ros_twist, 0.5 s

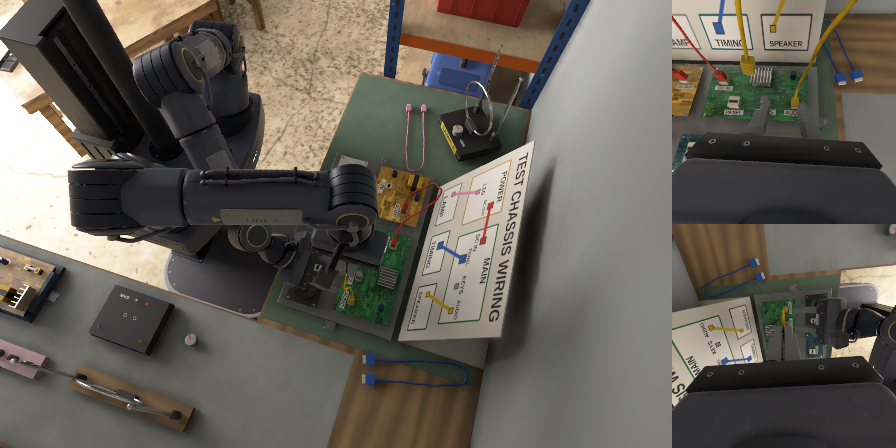R 530 -245 289, 0 -7 -100, -100 0 0, 2. L 488 -205 97, 74 6 -67, -1 -99 -10, 40. Base. Camera 615 -510 1029, -16 41 -90, 95 31 -3

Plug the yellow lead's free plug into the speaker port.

right_twist: {linear: {x: 0.001, y: 0.000, z: 0.000}, angular: {x: 0.00, y: 0.00, z: 0.00}}
right_gripper: {position: 0.000}
left_twist: {linear: {x: -0.015, y: 0.075, z: 0.088}, angular: {x: 0.22, y: 0.00, z: -0.01}}
left_gripper: {position: 0.040}
cmd_vel: {linear: {x: 0.000, y: 0.000}, angular: {z: 0.000}}
